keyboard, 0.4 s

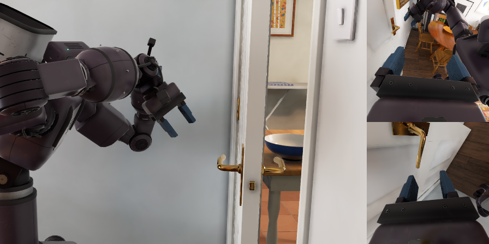R -2 227 1142, 61 80 -1, -74 56 -37, 50. L -137 130 1586, 1 8 -100, -100 -5 -2, 94. Camera 1340, 0 19 98, 100 -2 0

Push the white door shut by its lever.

R> d41 f24 w8 i8 e14 l2 x4
